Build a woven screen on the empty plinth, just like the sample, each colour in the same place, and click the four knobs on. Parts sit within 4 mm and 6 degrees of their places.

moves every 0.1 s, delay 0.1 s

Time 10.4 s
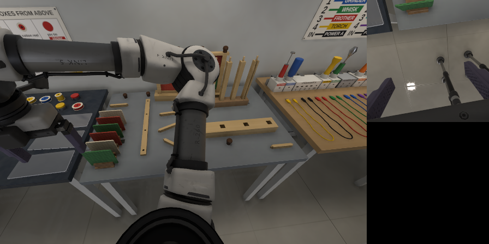C546 R423578297501600500598499521110e505541328 E488546

hold
R500498500
R500493500e500493500
R500486500e500485500
R500479500e500478500
R500474500e500476500
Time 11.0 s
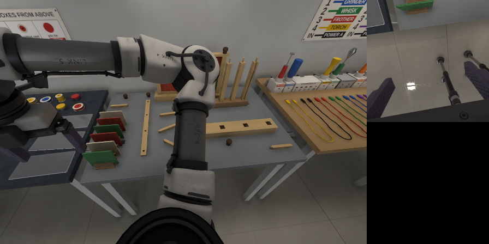C546 R423578297501600500598499521110e505540328 E488546

R500470500e499474499
R500473500e499475499
R500476500e500477500
R500479500e500478500
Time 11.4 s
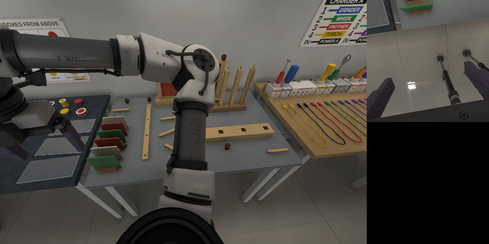C546 R423576297501600500598499521110e505540328 E488546

R500478500e500478500
R500479500e500478500
R500477500e500477500
R500478500e500477500
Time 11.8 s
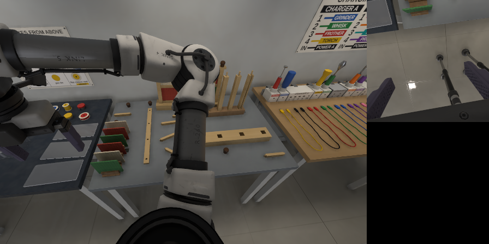C546 R423576297501600500598499521110e505539328 E488546

R500477500e500477500
R500478500e500478500
R500481500e500480501
R500488500e501484501
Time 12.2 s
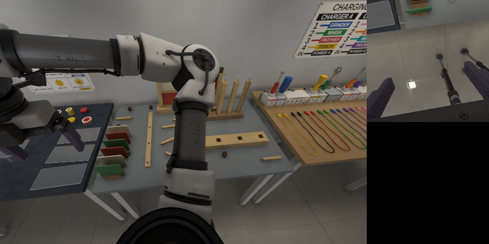C546 R423576297501600500598499521110e505540328 E488546

hold
hold
hold
hold
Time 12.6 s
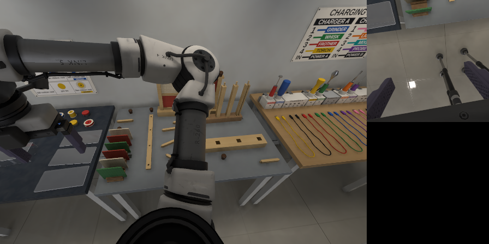C546 R423578297501600500598499521110e505541328 E488546

hold
B503501495
B510502485
B519504470
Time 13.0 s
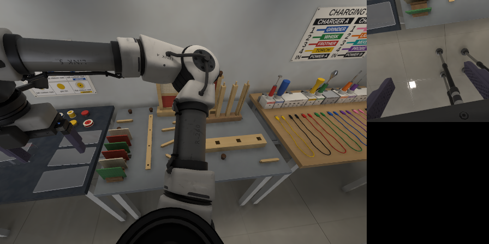C545 R423578297501600501598499521110e505541329 E488546

B528505456
B536506443
B542506433
B546507426
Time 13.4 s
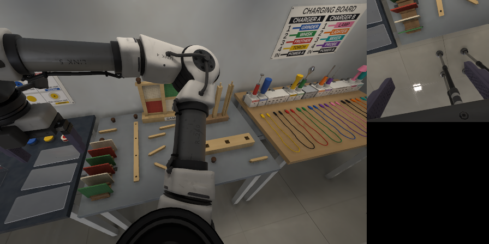C546 R423578297501600500598499521110e505541328 E488546

B549507423
B549507423
B547507426
B543506431
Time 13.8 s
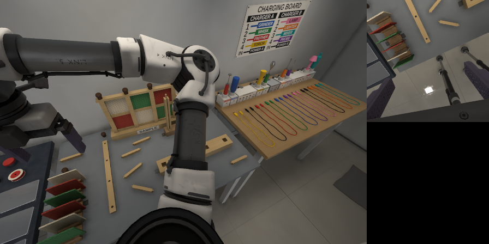C546 R423578297501600500598499521110e505541328 E488546

B537506440
B530505451
B522504465
B513502480
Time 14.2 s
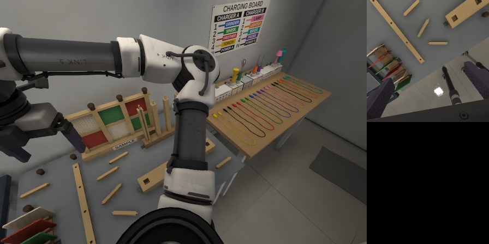C546 R423578297501600500598499521110e505541328 E488546

hold
hold
hold
hold
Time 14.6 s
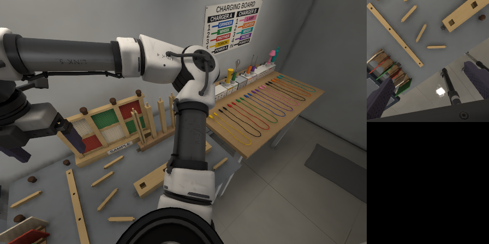C546 R423578297501600500598499521110e505541328 E488546

hold
hold
hold
E507500
E529502
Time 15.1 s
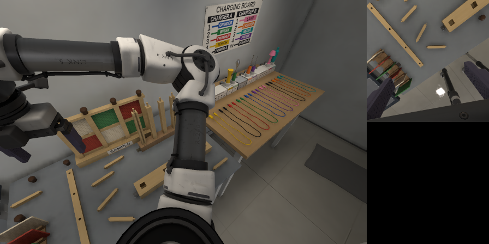C546 R423578298501600500598499521110e505541328 E488546

E563504
E596506
E617507
E619507
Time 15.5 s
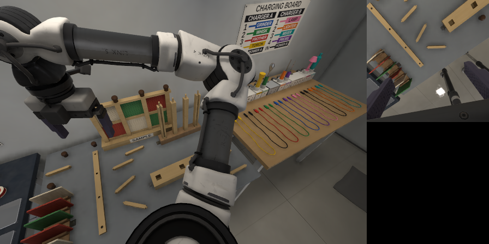C547 R447577317501600500600499490110e535541321 E506547

E600506
E565504
hold
hold
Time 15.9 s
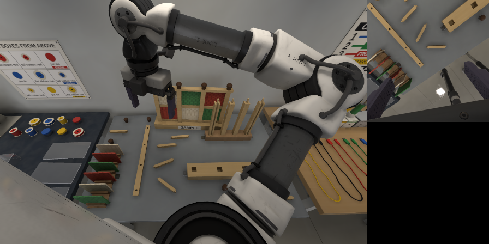C548 R480577330501600500590499457110e564540304 E525548

hold
hold
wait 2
R508503505500499500460
R518506511500497500460
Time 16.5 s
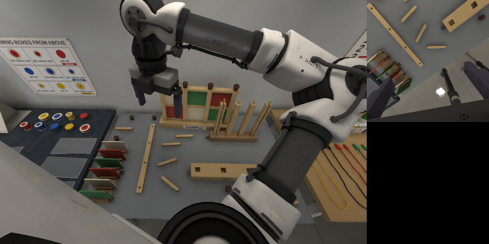C548 R481577330501600500590499456110e565541303 E526548

R530510519500496500460
R539513525500494500500
R545515529500493500460e522514482
R547516530500493500460e521507478
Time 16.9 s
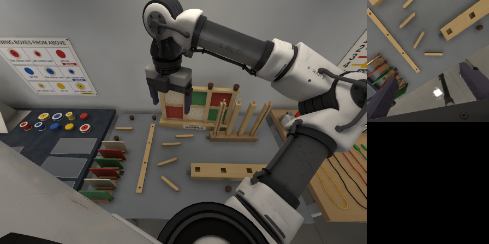C548 R494581338500600499593499462082e573548299 E526548

R548515530501493499472e518509481
R547516530501493500500e515508483
R547516530500493500500e512502483
R548515530500493499500e509502487
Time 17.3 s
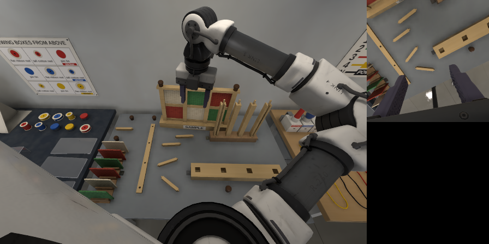C548 R512587350500600500596500472052e579551291 E526548

R548515530501493499500
R547516530501493500500
R547516531501493500500
R547516530500493500500
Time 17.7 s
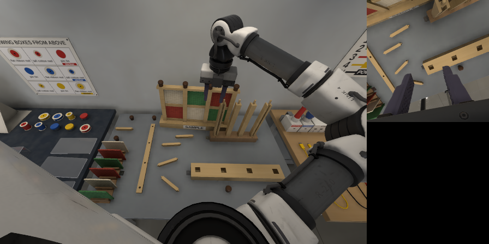C548 R531593362500600500598500481046e582556289 E526548

R547516530500493499500
R547517530500493499500
R545516530501493500500
R541514527501493500500
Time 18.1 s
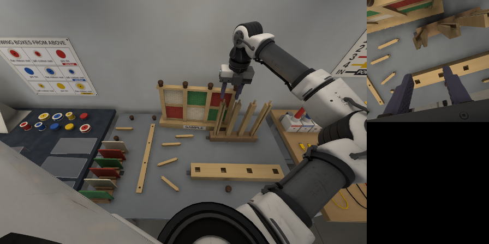C548 R551600374500600499600500491046e582561292 E526548

R532511521501495499500
R521507515500497499500
R510503508
R503501503500499500500
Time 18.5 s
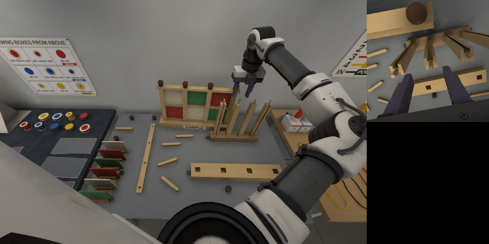C548 R562604382500600499600500497046e580562295 E526548

hold
hold
hold
hold
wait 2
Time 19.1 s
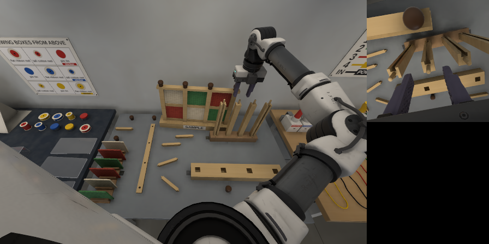C548 R563604382500600500600500498046e580563295 E526548

R499500500
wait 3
R500508499
R501517498
R501527498
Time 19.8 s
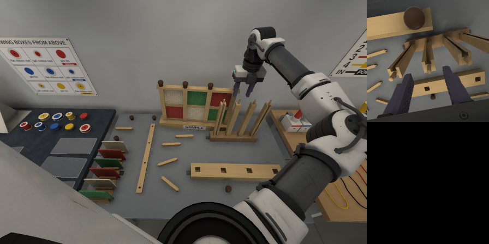C548 R562606382500600500600500498046e581564294 E526548

R500531499
R500533499
R500531500
R501525500
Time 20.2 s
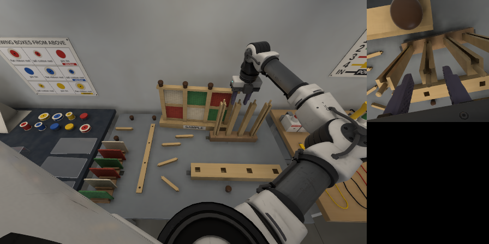C548 R563618381500600499600500498046e583570293 E526548

R500518500
R500509500
hold
hold
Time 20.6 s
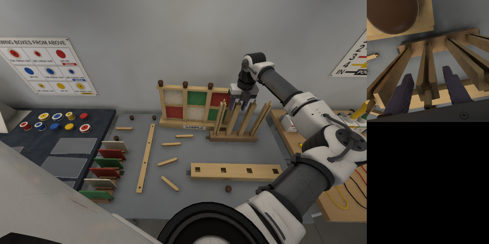C548 R563624381500600499600500498046e583573293 E526548

hold
R500500500500500500460
R500500500500500500460
R500500500500500500460
hold
R500500500500500500463
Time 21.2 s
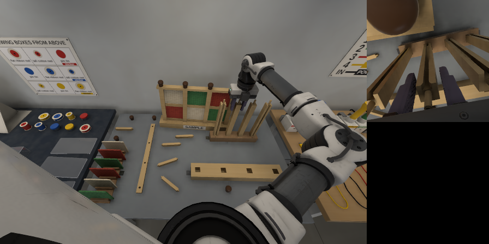C548 R563624381500600500600500498024e583573293 E526548

hold
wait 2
R500495500
R500486500
R500476500
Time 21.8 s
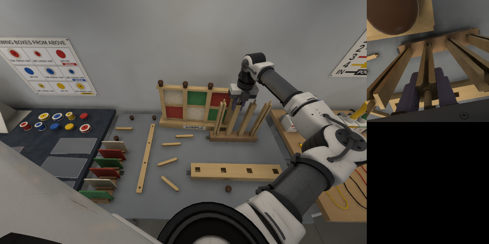C548 R563623381500600499600500498023e583571293 E526548

R500470500
R498472497500502500500
R495481494500505500500
R491488488500509500500
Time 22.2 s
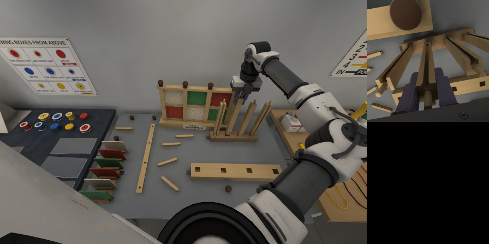C548 R562612381500600500600500496023e582566293 E526548

R486491483500514500500
R483490480500517500500
R481490478500519500500
R480490477500519500500
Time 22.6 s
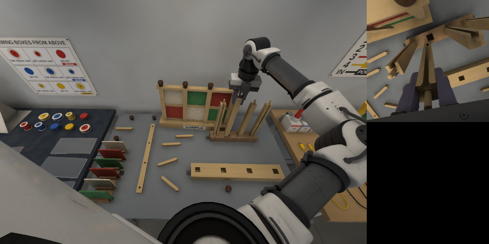C548 R557609374500600500597500477023e585564288 E526548

R480491476500520500500
R480493477500519501500
R481494477500519501500
R480495477499519501500
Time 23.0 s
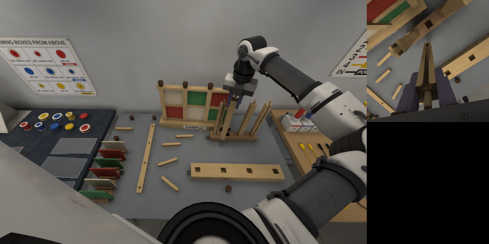C548 R549606365501600500588500452023e587561282 E526548

R480495476499520500500
R480496477500520500500
R480497477500520500500
R480498477500519501500
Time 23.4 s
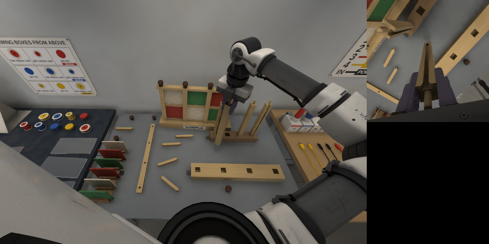C548 R541604355501600500571500430023e588558278 E526548

R480499477500519501500
R481500477500519501500
R480501476499519501500
R480502477499520500500
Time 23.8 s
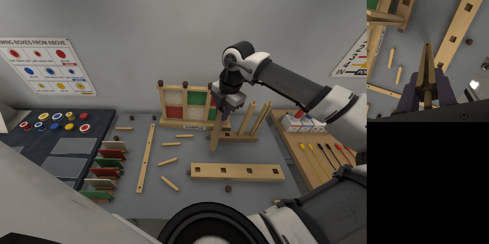C548 R533604346500600500550500414023e589555274 E526548

R480503477500520500500
R480504477500519500500
R480505476500519501500
R481505477500519501500
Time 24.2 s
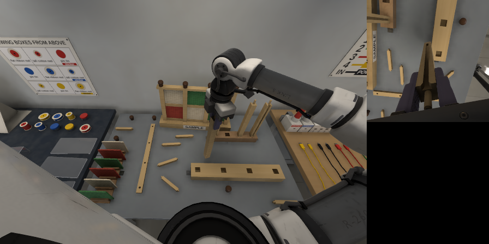C548 R525605336500600500525500403023e589551272 E526548

R482506478500518501500
R484506482500515500500
R488505486499512500500
R493503492499507500500
